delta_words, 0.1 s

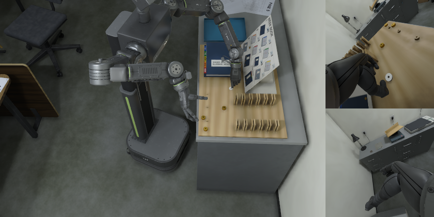R 70 1108 750, 83 53 -19, -44 41 -80, 81, tips 13 -10 103, 18 89 104, 3 90 105, -11 90 102, -24 88 86. L 305 1569 1238, 0 100 0, 8 0 100, 21, tips 13 -16 90, 14 -63 92, 5 -36 62, -8 -33 55, -18 -33 50. Base. Camera 1624, -7 82 57, 100 8 0

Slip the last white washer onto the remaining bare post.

R away 1 tipaway 0 L left 2 down 17 near 4 tipaway 0 open 1t500500500m500499500r500499499l500500499
